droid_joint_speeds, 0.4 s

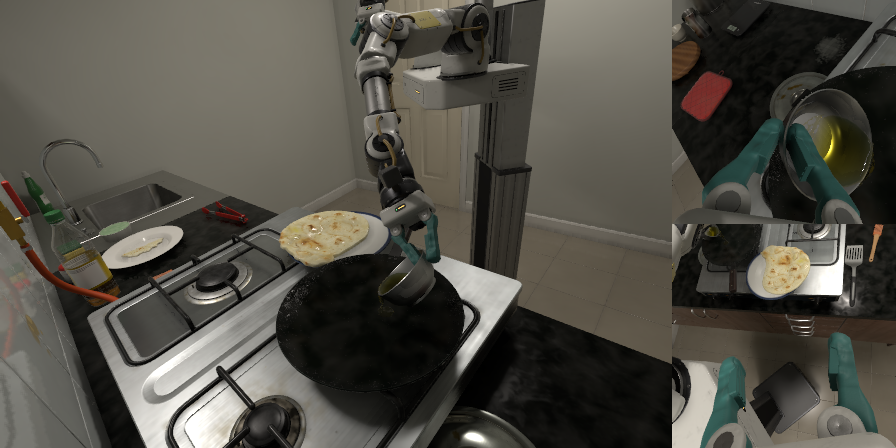R joints 52 77 126 141 103 -65 36, 292 60 537, 30 61 -73, 90 -44 0, 72. L joints 30 84 -48 67 -28 11 -118, 301 759 250, -15 82 -55, 84 -19 -50, 3. Torso joints 888. Camera 390 1150 534, 7 -88 -47, -99 0 -15

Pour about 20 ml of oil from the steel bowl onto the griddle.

[0.00, 0.00, 0.00, 0.00, 0.00, 0.00, 0.00, 0.00, -0.11, 0.10, -0.13, -0.04, 0.01, 0.14, 0.03, 1.00, -0.001]
